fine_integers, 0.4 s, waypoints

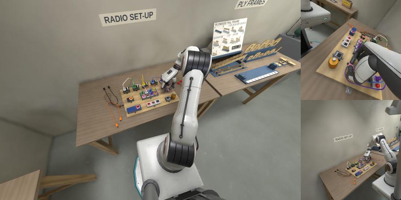R 549 -163 39, -22 -3 -98, -10 99 0, 0, tips 25 53 155, 26 83 156, 9 64 89, -14 61 79, -31 59 72. Base. Camera 13 137 715, 57 -14 -81, -25 -97 0
54875,-16331,3868,1469,-29150,234,0,2460,5266,15482,2579,8254,15639,919,6436,8930,-1409,6107,7947,-3144,5916,7248,0,0,0

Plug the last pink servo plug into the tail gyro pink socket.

54866,-16436,2848,1456,-29164,247,0,2449,5559,15289,2557,7953,15537,919,6337,9107,-1410,6015,8122,-3071,5871,7403,5,16,1
